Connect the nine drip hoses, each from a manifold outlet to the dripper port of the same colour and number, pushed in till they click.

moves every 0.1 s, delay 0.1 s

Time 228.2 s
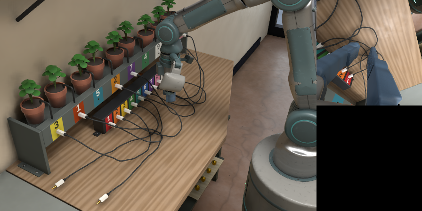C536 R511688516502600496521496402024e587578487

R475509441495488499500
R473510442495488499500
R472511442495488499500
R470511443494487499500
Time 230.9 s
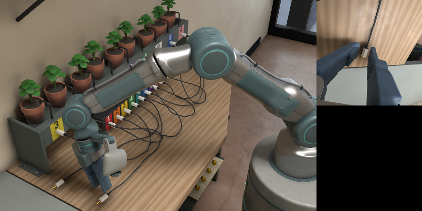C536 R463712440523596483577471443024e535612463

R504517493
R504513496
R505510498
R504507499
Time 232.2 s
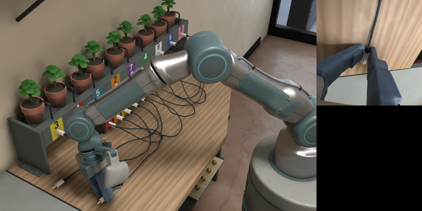C536 R465720437523596482574471440012e533615462

hold
R502491503500503500500
R502481507500507500500
R503466516500514501500
R506458525500520500500
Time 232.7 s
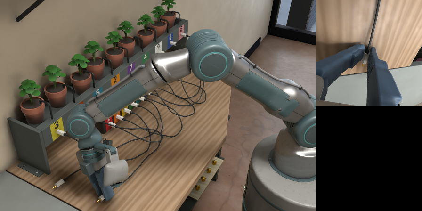C536 R465717438522596481572471437012e535613463

R509453534500524500500
R510455540500525499500
R509459545500526500500
R507463549500527500500
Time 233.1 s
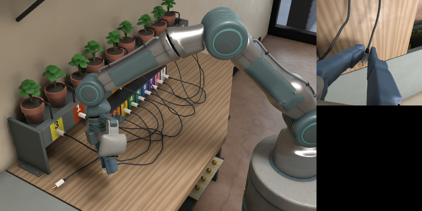C536 R468701451515596475549471418012e545601471

R506468552501528499500
R504473555501528499500
R501480557501528500500
R497485559500528500500
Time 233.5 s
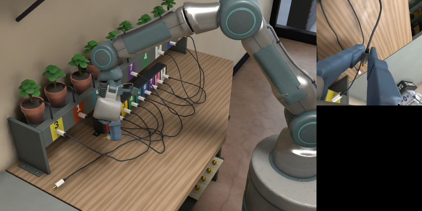C536 R470688471505596471514470405012e555593480

R494492560500528500500
R490498560501527500500
R487504555501526500500
R485508549501524500500
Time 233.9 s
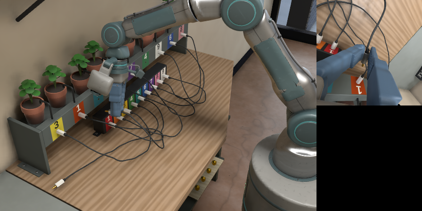C536 R467684495494595471476470408012e558592490

R485510536501519500500
R487509523501512500500
R492505510501506501500
hold
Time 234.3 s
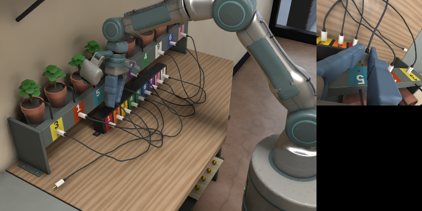C536 R461688511487596474452471417012e554596497

R501498499
hold
hold
hold
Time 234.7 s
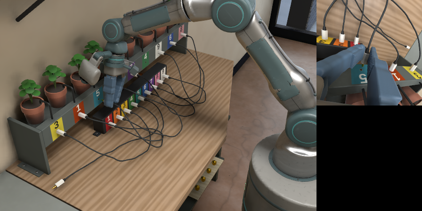C536 R460689512486596474451471418012e554596497

hold
hold
R501499499
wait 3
R499499503
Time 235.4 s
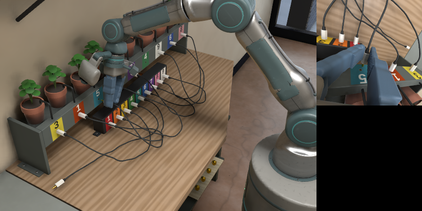C536 R460689511486596474451471418012e554596497

R496499505
R494499506
R494499504
R494498504
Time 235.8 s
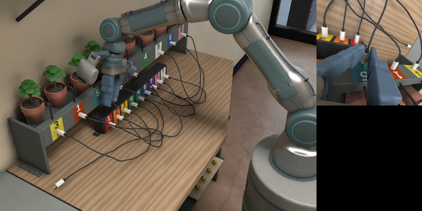C536 R458689513486596474451471418012e552598498

R493499505
R492499506
R490498507
R490498507501500502500
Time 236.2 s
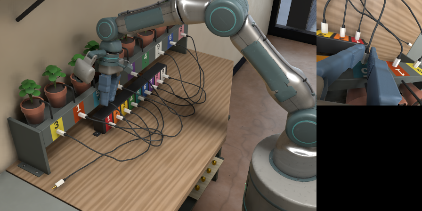C536 R456689514487596474451471418012e549601499

R487499508502501503500
R488499508
hold
R491498506
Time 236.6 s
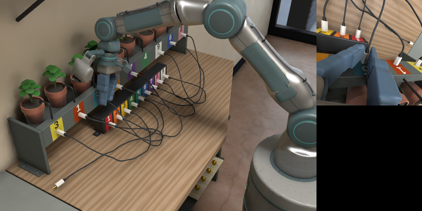C536 R454689515486596475451471418012e548602499

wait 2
R496498503501500502500
R500498500500499501510
R501498500500499500508
hold
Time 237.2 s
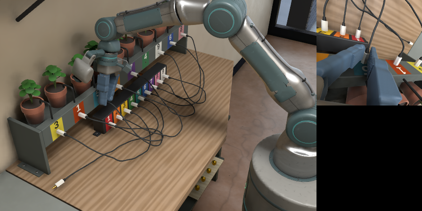C536 R454689515486596474451471418012e548602499

hold
R502498500500500501500
hold
hold
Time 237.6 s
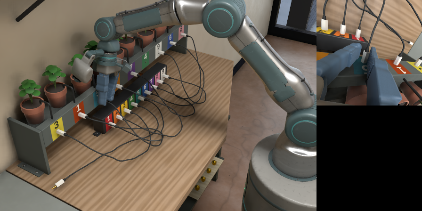C536 R454689515486596474451471418020e548602499

hold
hold
R504491499
R508483497
R513473492
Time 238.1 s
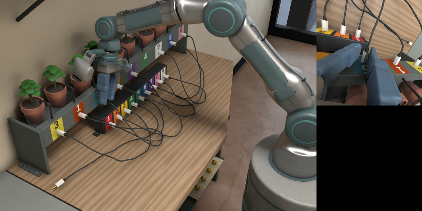C536 R455687515486596474451471418020e549601499

R516468486
R519459476
R520452467500500500480
R518450458501500500500
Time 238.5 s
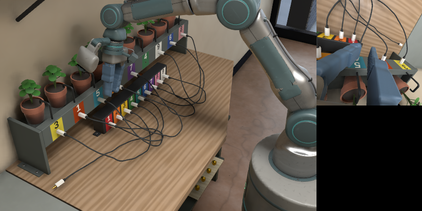C536 R461674508486596475451471418020e557594495

R515453454503501500500
R509459449505501501500
R504467444507501502500
R493483441509501503500
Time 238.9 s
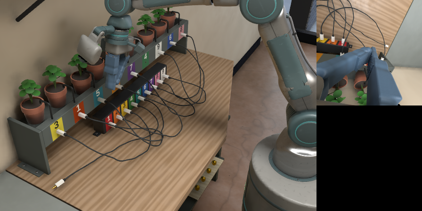C536 R466658492484596479450474417000e568585485

R483499442510502504500
R472519450510502504500
R467533460510501504500
R464544470509501503500
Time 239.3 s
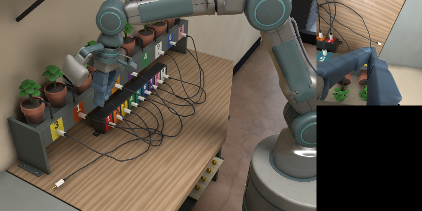C536 R458658467479598495449485415000e567585474

R463549477508501503500
R463552484507501504500
R464553488506500504500
R464554493506500504500
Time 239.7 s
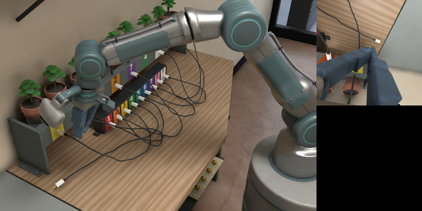C536 R442678458476597506449492415000e552595466

R464555496506500503500
R465555499506500503500
R468552501505500503500
R475541504504500503500
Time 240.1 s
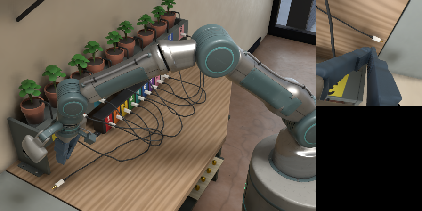C536 R428701455473595514449498414000e537610461

R482529505503500502500
R491514504
hold
R501498502
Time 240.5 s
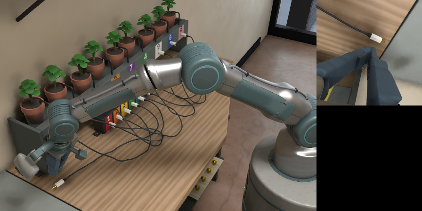C536 R421712456471594517449500414000e529621460

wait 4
R502498501
hold
hold
hold
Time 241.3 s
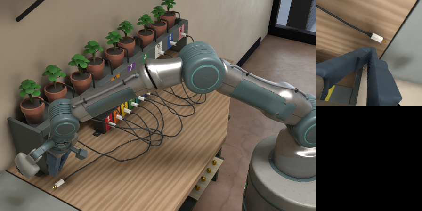C536 R421711456471594517449500414000e529621460

R501505499
R500512498
R500515498
R501511499
R507506497
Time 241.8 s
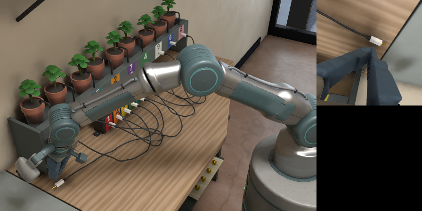C536 R421716456471594517449500414000e528623459

R513503494
R515500492
R514498493
R509495496
